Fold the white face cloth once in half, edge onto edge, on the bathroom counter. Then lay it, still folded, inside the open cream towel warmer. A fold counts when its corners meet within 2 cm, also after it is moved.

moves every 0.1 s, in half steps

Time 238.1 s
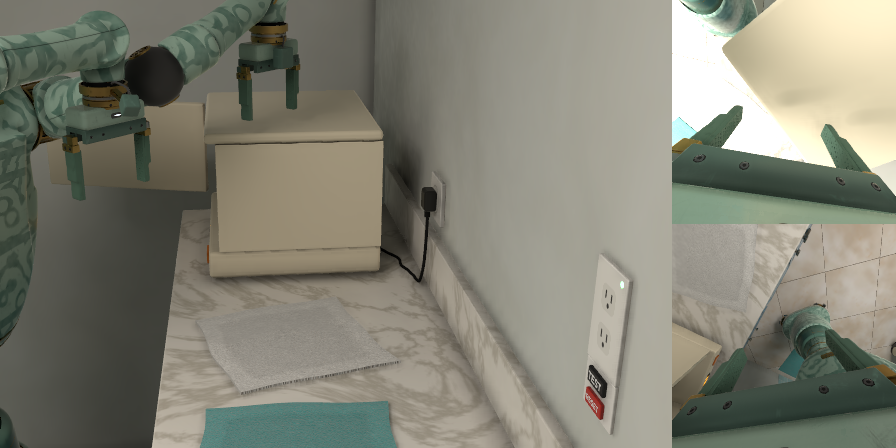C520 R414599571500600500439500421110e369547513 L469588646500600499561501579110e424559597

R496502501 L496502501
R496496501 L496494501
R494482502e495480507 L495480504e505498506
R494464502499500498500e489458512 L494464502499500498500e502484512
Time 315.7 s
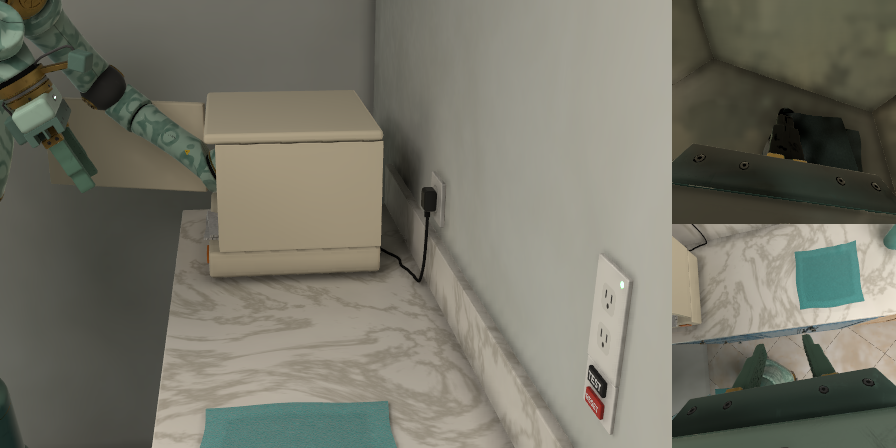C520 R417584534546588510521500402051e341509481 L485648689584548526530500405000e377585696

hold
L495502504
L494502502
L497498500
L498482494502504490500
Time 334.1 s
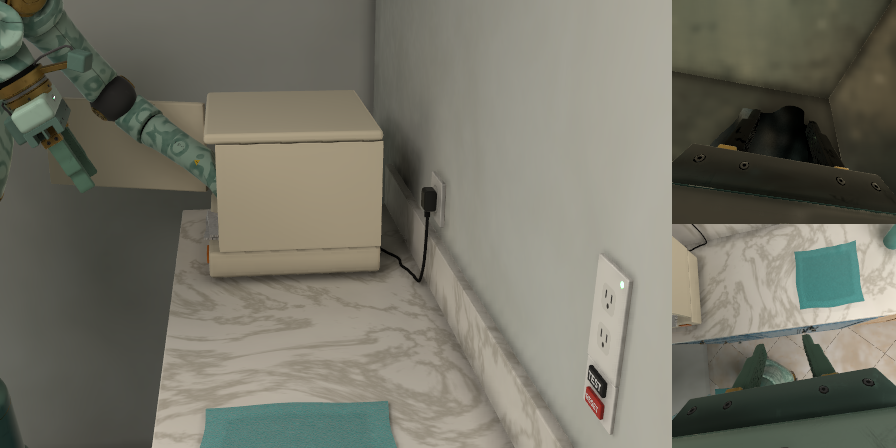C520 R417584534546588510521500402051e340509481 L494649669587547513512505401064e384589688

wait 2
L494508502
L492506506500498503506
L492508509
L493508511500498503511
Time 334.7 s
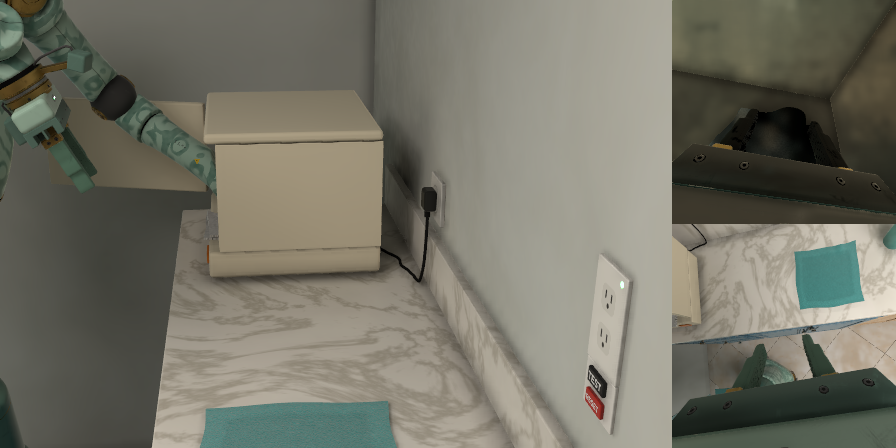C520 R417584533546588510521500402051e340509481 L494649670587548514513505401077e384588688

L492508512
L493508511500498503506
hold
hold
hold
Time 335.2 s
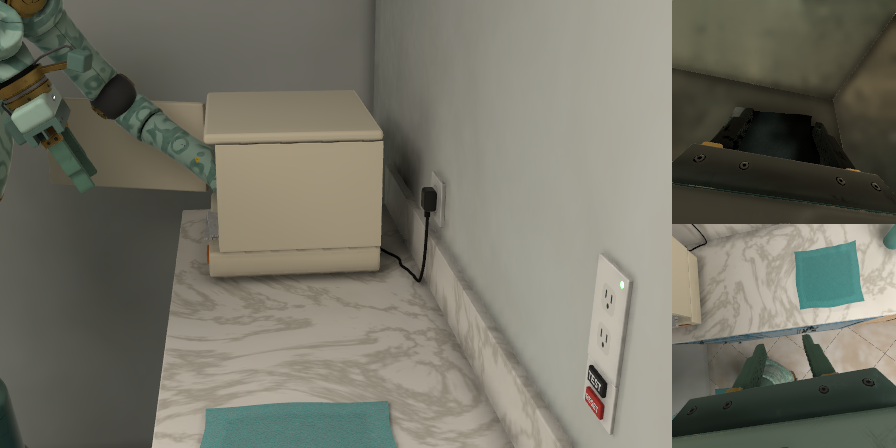C520 R417584534546588510521500402051e340509481 L494649671587548514514504401083e384588689

L494482502500500490500
L489464506498502481497
L489464515498510481496
L487476521497520487500
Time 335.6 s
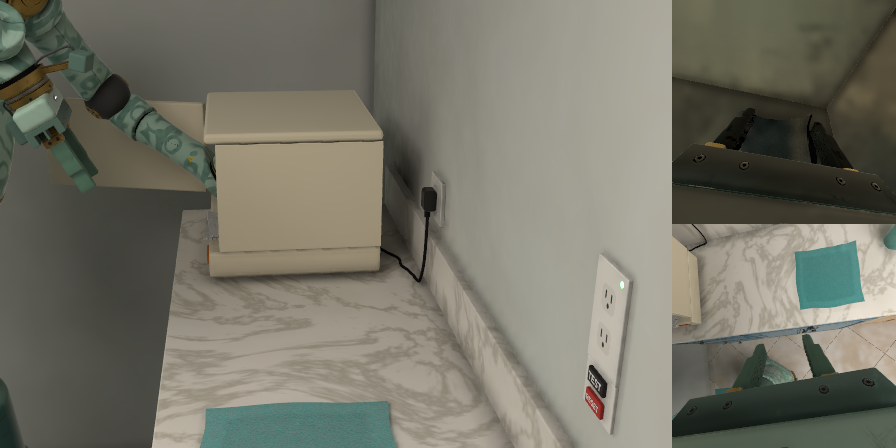C520 R418584534546588510521500402051e340509481 L493645672590541512513501401079e380588692

L487488529499530493500
L490494529499536496500e493504498
L491498530500536497500e479542455
L482508535501534502496e483562426
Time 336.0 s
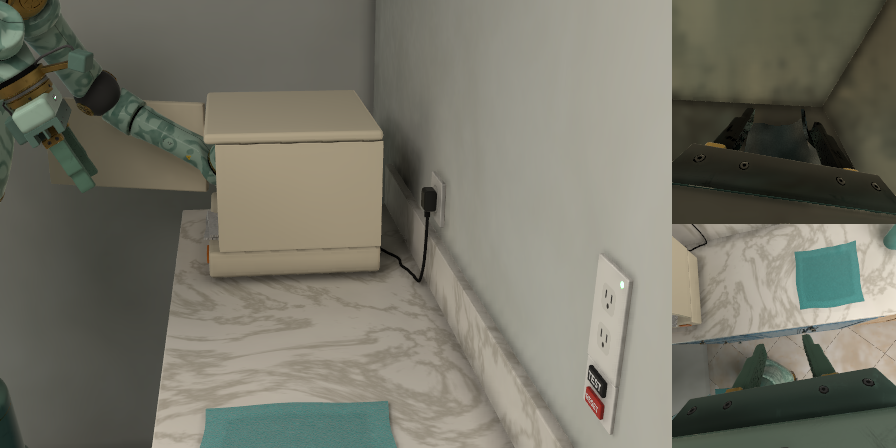C520 R417584534546588510521500402051e340509481 L492641679592536488487501401079e373590693

L476510533500536503500e513538440
L479508531498536501500e539504475
L490500519499524498500e543492493
hold
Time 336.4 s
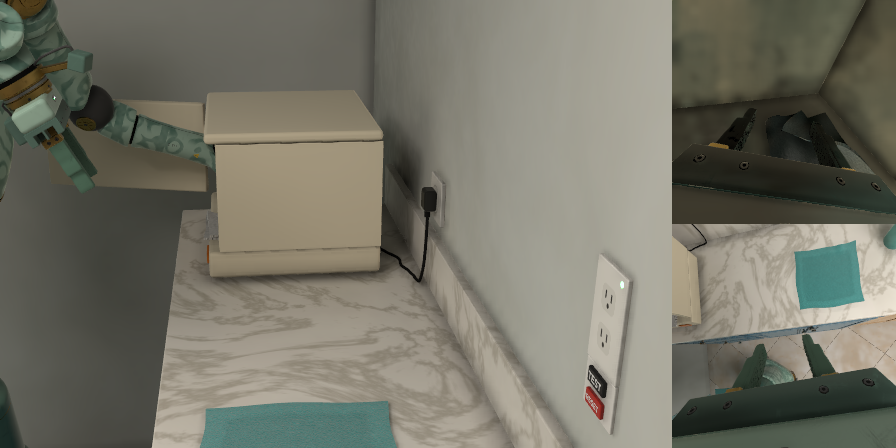C520 R417584534546588510521500402051e340509481 L488642685587537467464500407075e373594687

hold
hold
hold
hold
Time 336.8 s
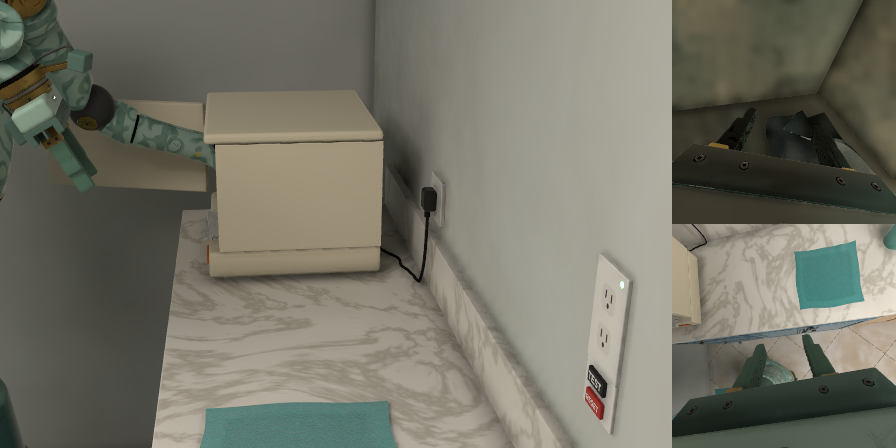C520 R417584534546588510521500402051e340509481 L488642685587537467464500407075e373593688

hold
L497500497
hold
hold
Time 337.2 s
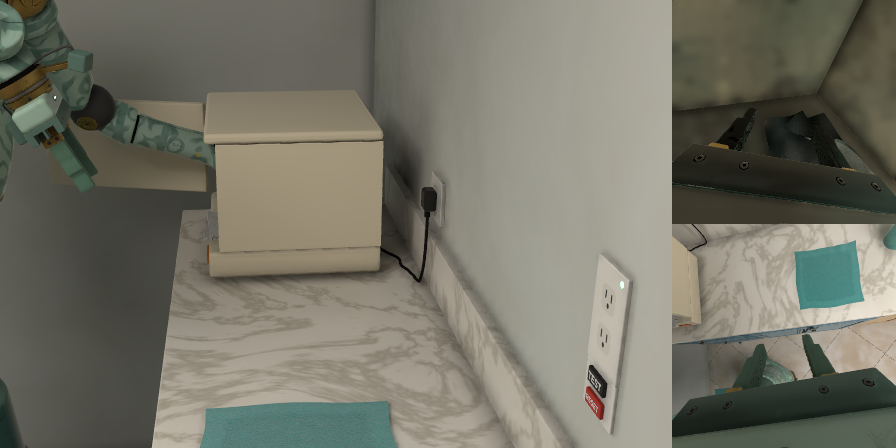C520 R417584534546588510521500402051e340509481 L488642684587537467464500407075e373593688

hold
L496500498499494498503
L495498494499488498509
L495498488500482500500
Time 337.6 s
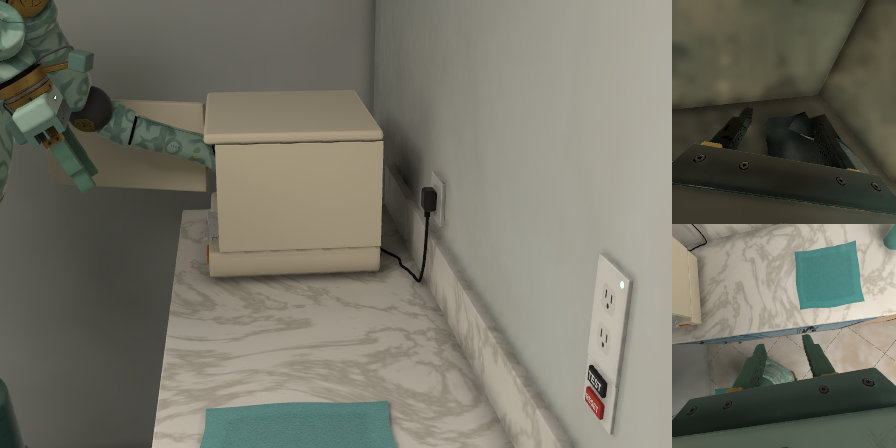C520 R417584534546588510521500402051e340509481 L488642684588536470468500405084e371594687

L499498486500480503504
L498498488500480503500
L504494483500484500500e536464538
L500500484498486501500e563428564
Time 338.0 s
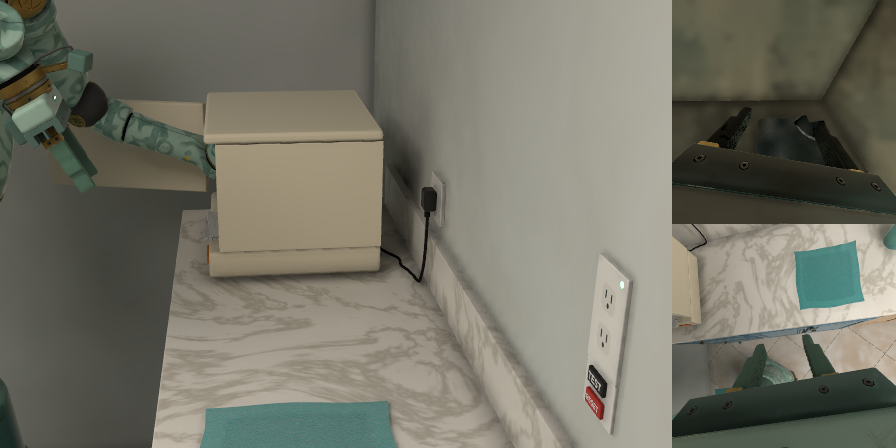C520 R417584534546588510521500402051e340509481 L489641680591538483481500402088e370591692

L496504493498486501500e572428552
L493508501500484500500e559460518
L494506499500486500503
L496506501501494502503
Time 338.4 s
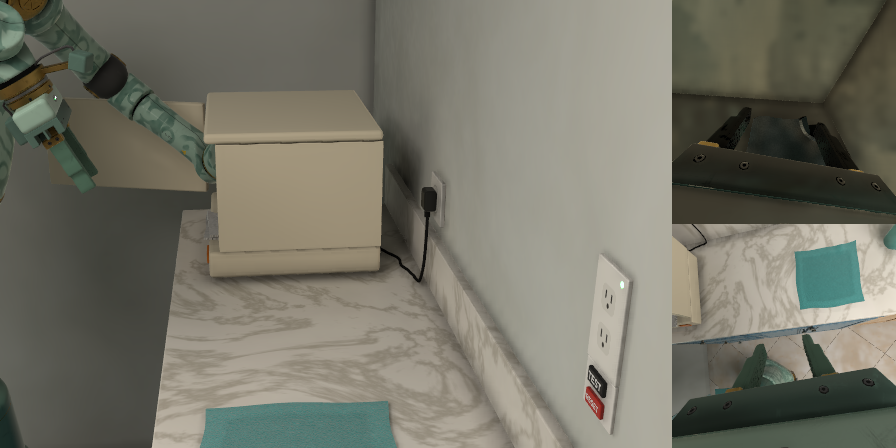C520 R417584534546588510521500402051e340509481 L489642678592539493492500400089e377580702

hold
hold
hold
hold
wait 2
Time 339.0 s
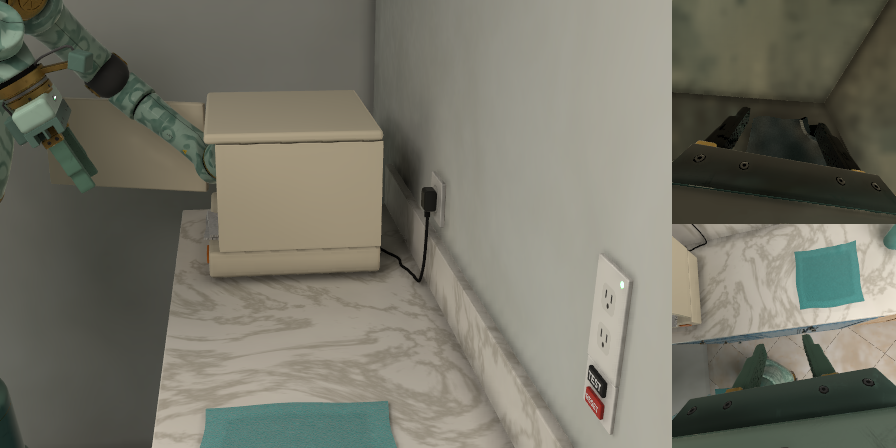C520 R417584534546588510521500402051e340509481 L489642678592539493492500400091e378580702

L494502502
L494502505
L494502505
hold
hold
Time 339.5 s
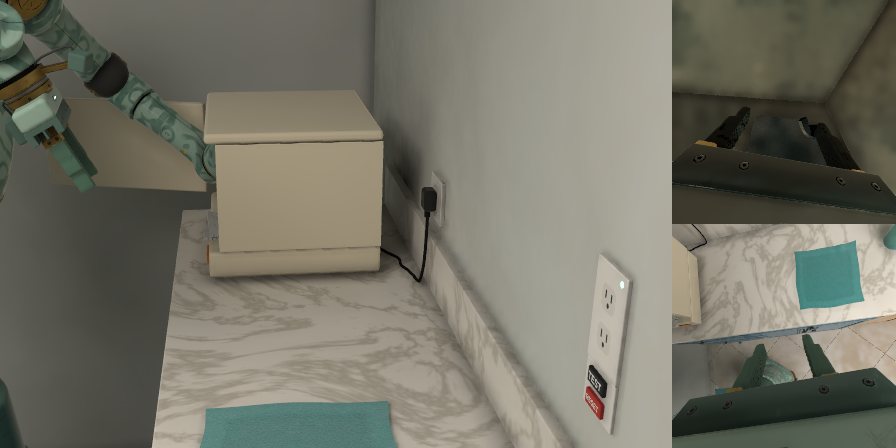C520 R417584534546588510521500402051e340509481 L489642679592539493492500400091e378580702

L501506502498498501500
L507508499498496501481
L512508493498496501500
L513508487500496503477
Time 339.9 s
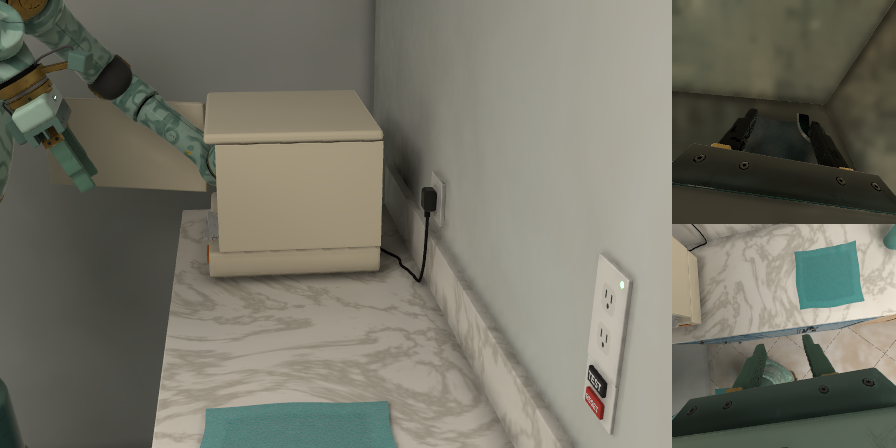C520 R417584534546588510521500402051e340509481 L492643677592540495495499400058e380580700

L513506484501494502500
L513506484500494500492
L507504486
L499502493
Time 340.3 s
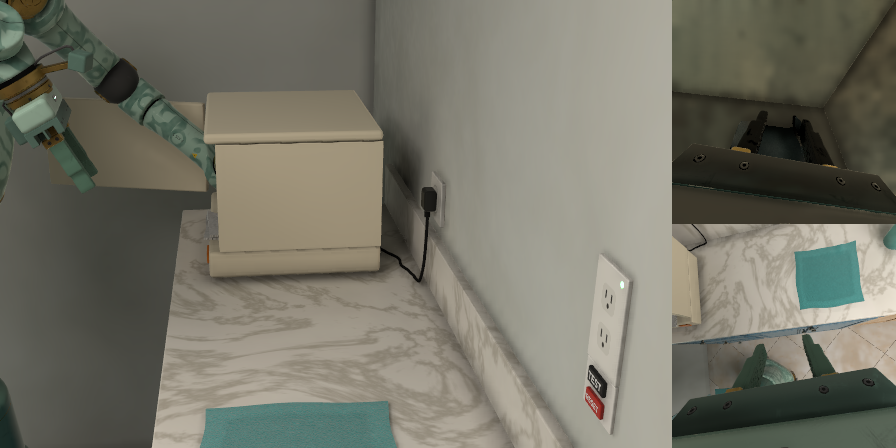C520 R417584534546588510521500402051e340509481 L495644674591540498498499400046e384582697

L493502498
hold
hold
hold
L504504499
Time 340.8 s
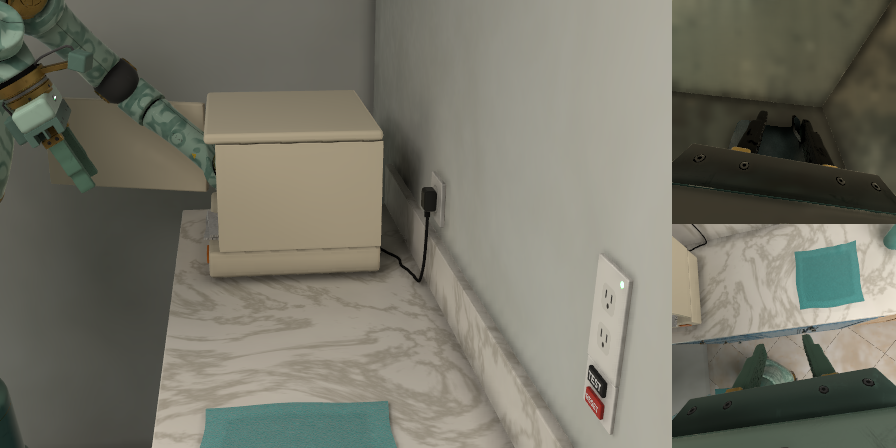C520 R417584534546588510521500402051e340509481 L494644673591540498498499400046e384582697

L512506495503500500494
L515508493
L513508494500500500492
L508506491
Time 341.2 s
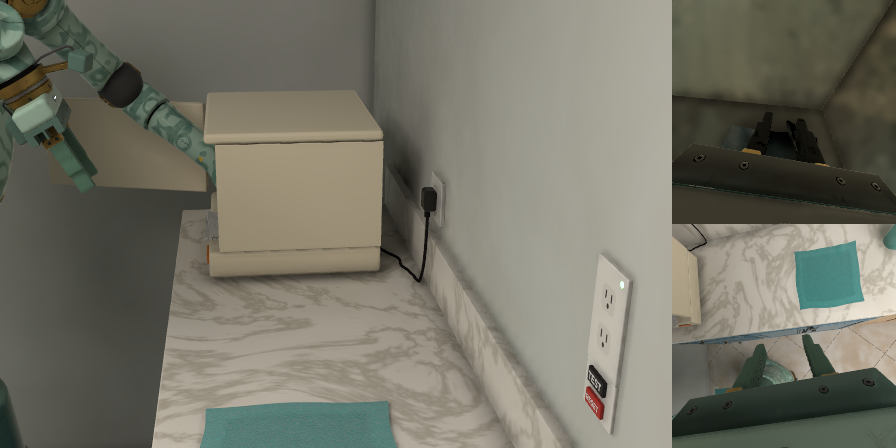C520 R417584534546588510521500402051e340509481 L498645672591541498498500400032e387583693

L502504493
L497502497
hold
hold
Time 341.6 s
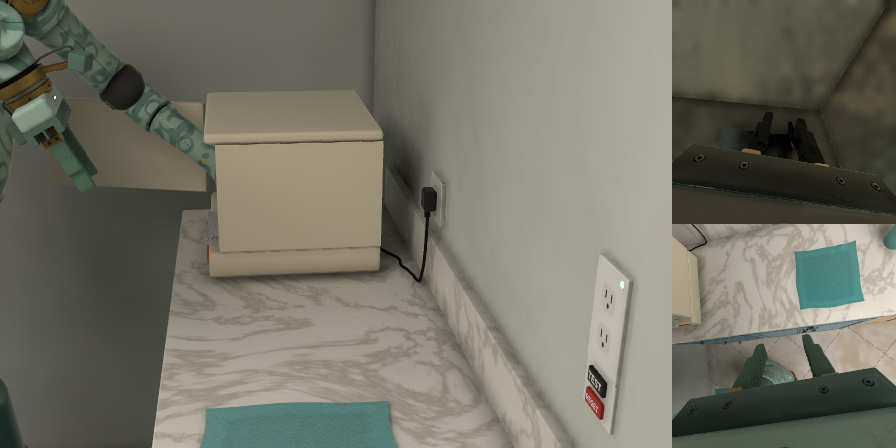C520 R417584534546588510521500402051e340509481 L499646670591541498497500400032e388584692

L495500504500500500494
hold
hold
hold
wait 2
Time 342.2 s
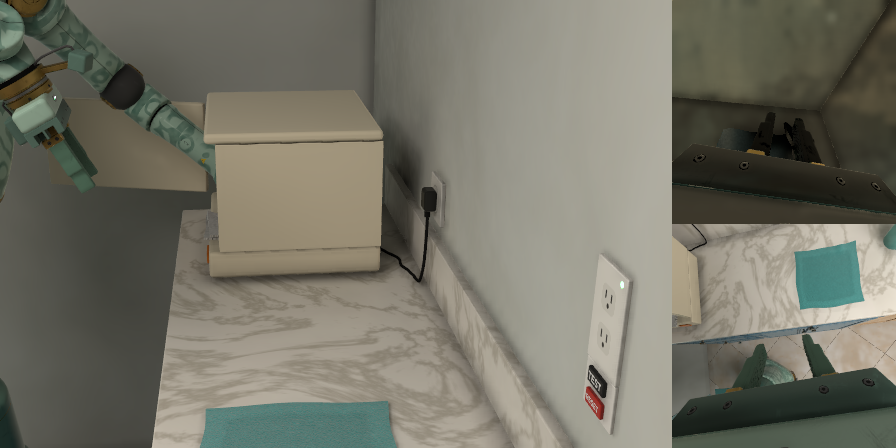C520 R417584534546588510521500402051e340509481 L499645671591541498497500400026e388584692

L496502501500500500494
L494502499500500500486
L495502497
L495502497500498500494
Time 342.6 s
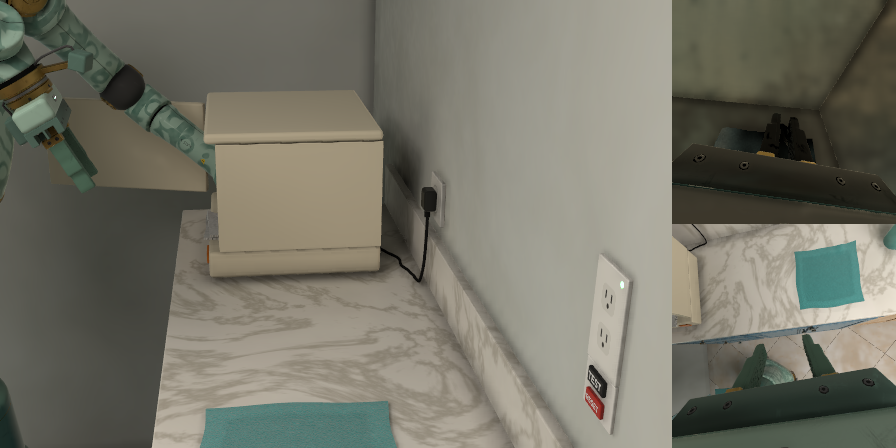C520 R417584534546588510521500402051e340509481 L499646670591541498497500400003e388584692

L496500498500498500494
hold
hold
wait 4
L493494501499502496500
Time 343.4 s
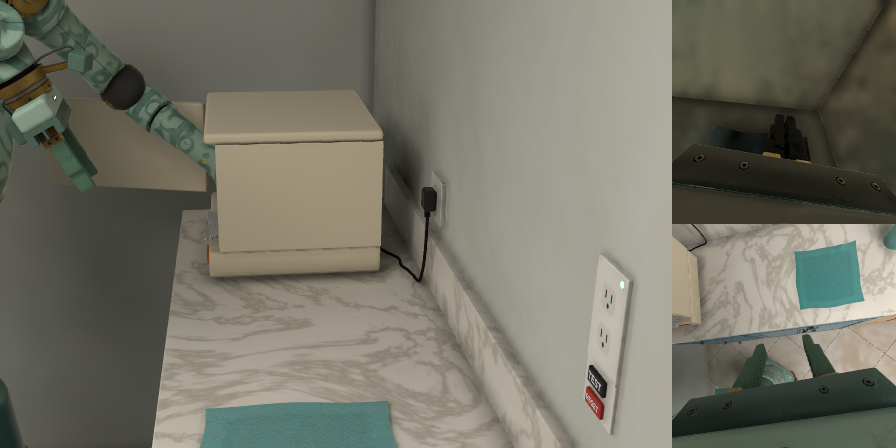C520 R417584534546588510521500402051e340509481 L499645670591541498498500400004e388584692

L490486500498506491500
L489480499497508487500
L489476499499508483500
L486480496500508484500
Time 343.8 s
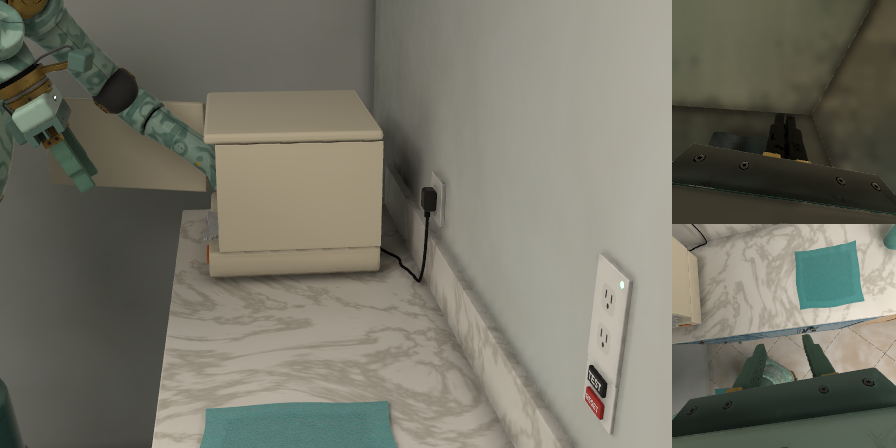C520 R417584534546588510521500402051e340509481 L498642669594534494494499400004e383586692

L486484493498510488500
L487490487498510494500
L487494485500510497500
L487498485502510499500
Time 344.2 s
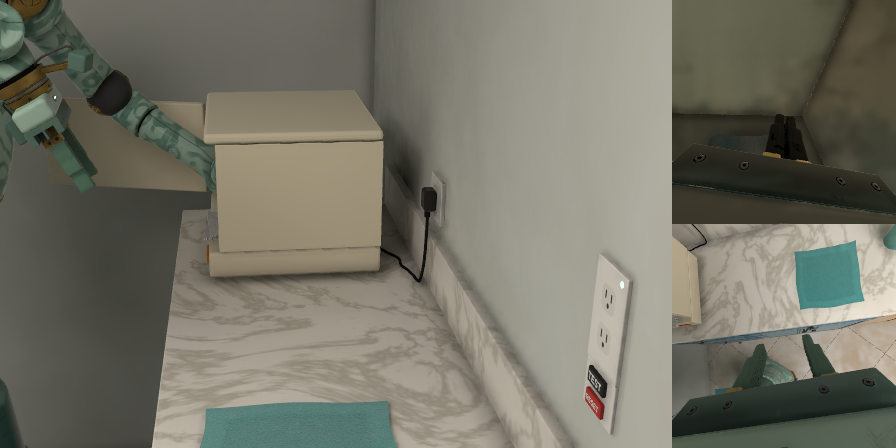C520 R417584534546588510521500402051e340509481 L496639667595528486486500401004e381587693

L489502486500510500500
L491504486498508501500
L494504489500504503500
hold
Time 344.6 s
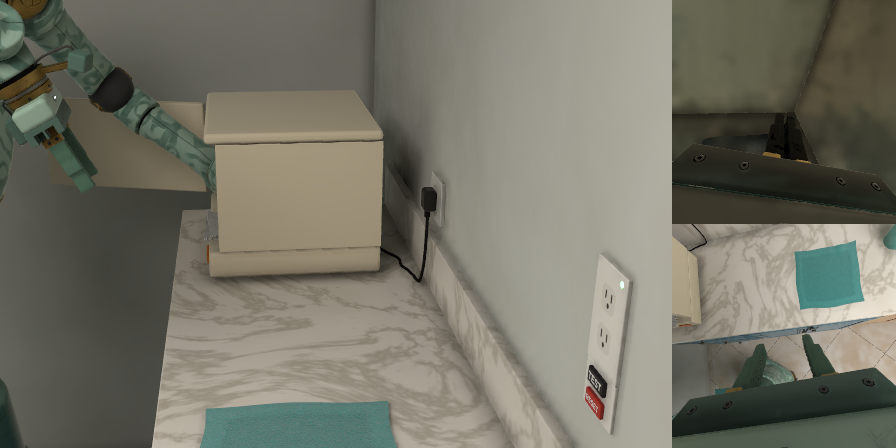C520 R417584534546588510521500402051e340509481 L495640664594529481480500402003e382586694

hold
hold
hold
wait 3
L497506497501504504500
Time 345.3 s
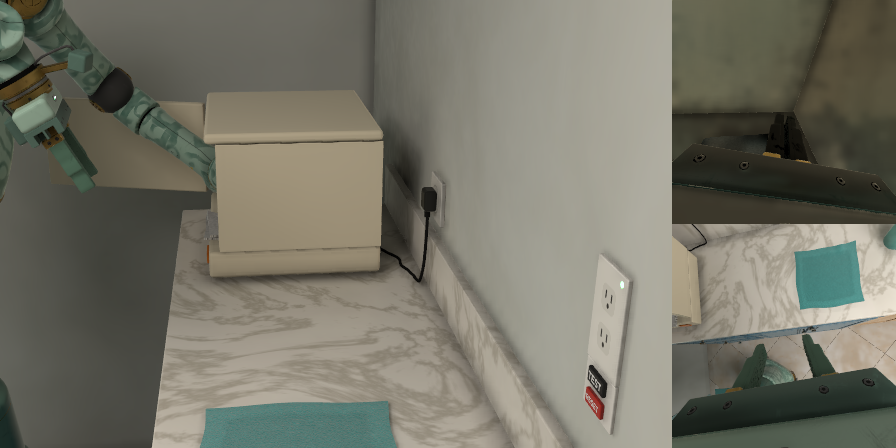C520 R417584534546588510521500402051e340509481 L495640663594529481480500402003e381586694

L501512492502508509500
L502516490503510510500
L501518492505510512500
L501520494505508512500
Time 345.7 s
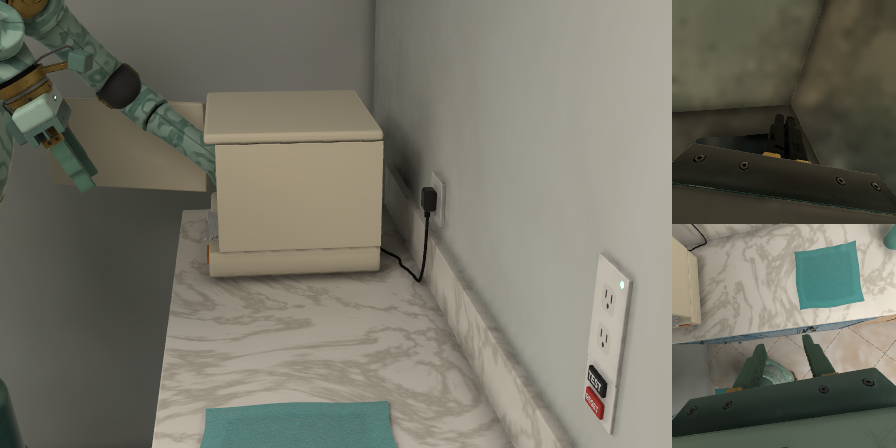C520 R417584534546588510521500402051e340509481 L497644661589537475473500404003e385584694

L499518493503506510500
L498514494501506507500
L496510498499504506500
L496504501
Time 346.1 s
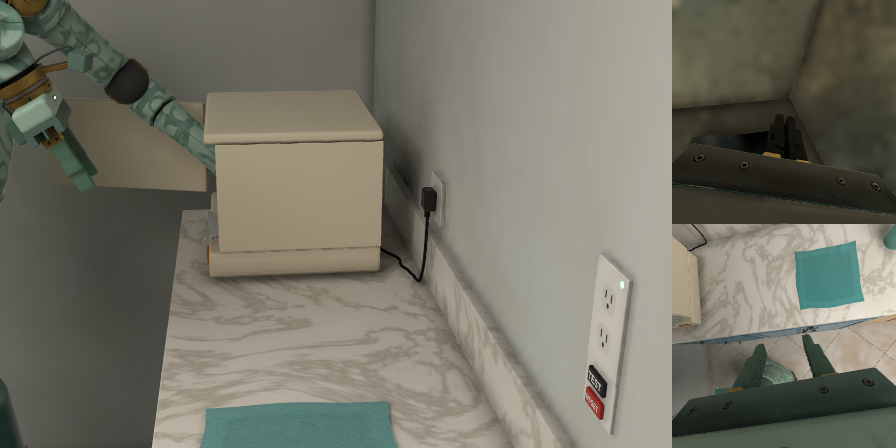C520 R417584534546588510521500402051e340509481 L497647660587542473470500405003e390581693

L493502498501502502500
hold
hold
L494496499499498498500
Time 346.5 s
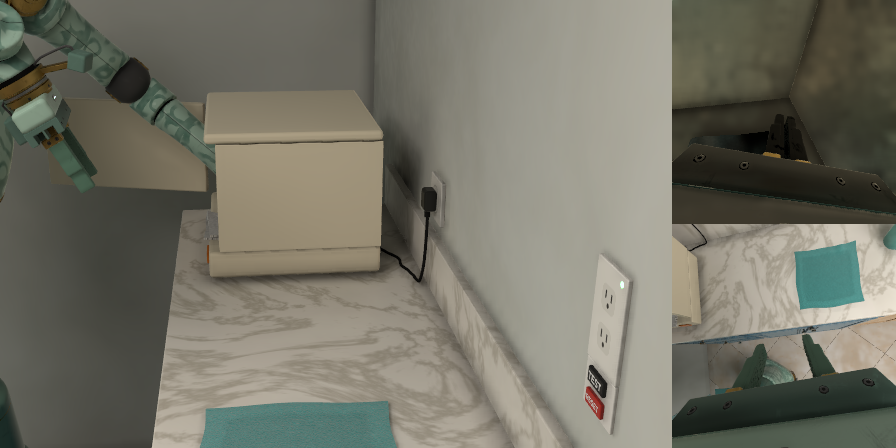C520 R417584534546588510521500402051e340509481 L497647660586542472469500405003e390581694

L494492499498496494517
L493492495498498494500
L495490494498500494516
L495488497498500491500
